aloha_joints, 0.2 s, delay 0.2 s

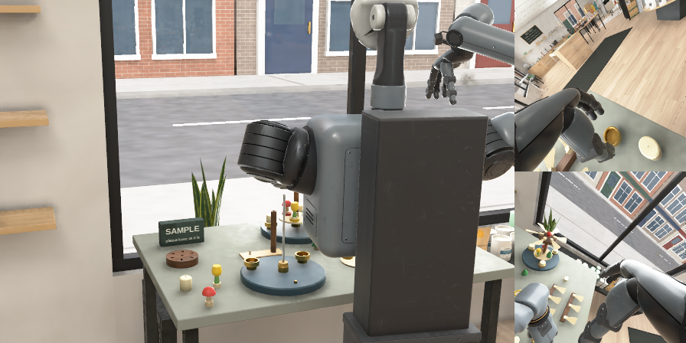R joints 36 110 -2 122 102 -78 41, 492 -323 454, 0 0 -100, 100 0 0, 96, tips 17 -13 122, 29 106 123, 6 107 125, -18 107 121. L joints 74 -3 -72 65 87 -54 -30, 439 -301 73, -1 1 -100, 25 97 0, 56, tips 16 -10 124, 27 -83 124, 6 -83 124, -13 -40 67. Torso joints 675. Base. Camera -1097 447 670, 96 -17 -24, -17 -98 1
[1.291, -0.056, -1.259, 1.141, 1.516, -0.947, -0.525, 0.59, 0.016, -0.010, 0.124, 0.027, -0.083, 0.124, 0.006, -0.083, 0.124, -0.013, -0.040, 0.067, 0.630, 1.921, -0.040, 2.135, 1.776, -1.355, 0.718, 1.00, 0.017, -0.013, 0.122, 0.029, 0.106, 0.123, 0.006, 0.107, 0.125, -0.018, 0.107, 0.121, 0.675, 0.000, 0.000, 0.000]

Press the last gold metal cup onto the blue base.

[1.323, -0.059, -1.330, 1.117, 1.575, -0.872, -0.532, 0.59, 0.016, -0.010, 0.124, 0.026, -0.083, 0.124, 0.006, -0.083, 0.124, -0.013, -0.040, 0.066, 0.620, 1.944, -0.042, 2.135, 1.791, -1.332, 0.713, 1.00, 0.017, -0.013, 0.122, 0.029, 0.106, 0.124, 0.006, 0.107, 0.125, -0.018, 0.107, 0.121, 0.676, 0.000, 0.000, 0.000]
